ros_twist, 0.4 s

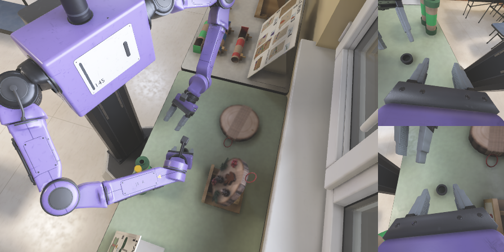R 358 45 71, -38 55 -74, 83 56 0, 58. L 237 107 77, -2 -82 -57, -100 3 1, 58. Base. Camera 681 -236 1041, -35 34 -87, 73 68 -2

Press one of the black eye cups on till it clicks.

right_twist: {linear: {x: -0.025, y: 0.032, z: -0.070}, angular: {x: 0.00, y: 0.00, z: 0.00}}
right_gripper: {position: 0.058}
left_twist: {linear: {x: 0.000, y: 0.000, z: 0.000}, angular: {x: 0.00, y: 0.00, z: 0.00}}
left_gripper: {position: 0.058}
cmd_vel: {linear: {x: 0.000, y: 0.000}, angular: {z: 0.000}}
